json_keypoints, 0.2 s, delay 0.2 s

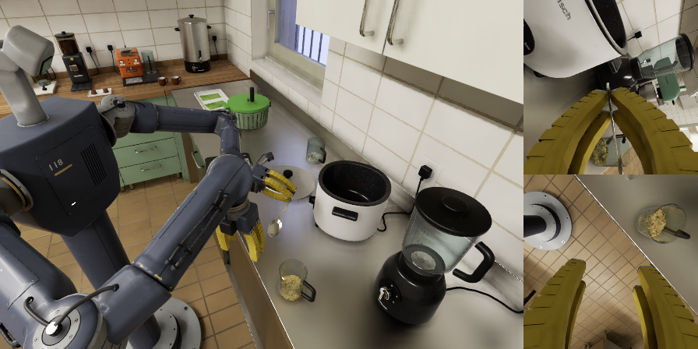R 586 -42 213, 7 5 -100, 98 -18 6, 63. L 663 235 178, 96 -13 -24, 18 -35 92, 1. Camera 759 -474 802, -22 76 -61, 96 28 0
{"right": {"points": [577.7, -47.9, 332.5, 544.9, -34.5, 210.5, 626.7, -49.2, 215.3]}, "left": {"points": [548.0, 250.9, 206.4, 665.4, 231.7, 187.2, 661.5, 239.0, 168.0]}}

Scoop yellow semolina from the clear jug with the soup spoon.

{"right": {"points": [516.8, -151.4, 342.7, 510.3, -138.7, 216.6, 588.5, -153.7, 238.1]}, "left": {"points": [549.4, 188.0, 257.9, 668.4, 171.1, 249.7, 667.6, 184.9, 234.7]}}
